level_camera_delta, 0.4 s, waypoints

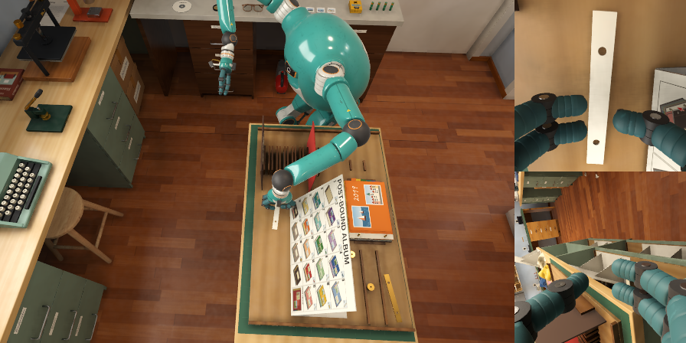R -160 1097 1018, -15 51 -85, 12 86 49, 19, tips 0 -19 145, 12 18 146, -12 18 147. L 83 1164 472, -1 100 0, 99 1 -14, 19, tips 0 19 130, 12 -18 131, -12 -18 130. Base. Camera 2002, 0 88 48, 100 0 0

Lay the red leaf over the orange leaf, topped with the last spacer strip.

R500500500500500500501t500500500i500500500m500499500 L498533501500500500501t500500500i500500500m500500500 B500500500
